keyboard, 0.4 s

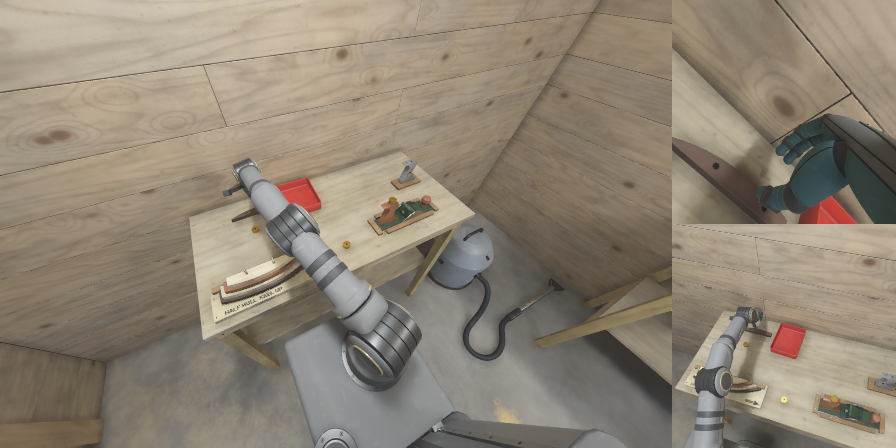R -319 595 622, -1 100 0, -43 -1 90, 37, tips 13 15 104, 18 64 105, 4 64 105. Base. Camera 1554, 0 77 63, 100 0 0

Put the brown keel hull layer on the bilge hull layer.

> f15 s3 q1
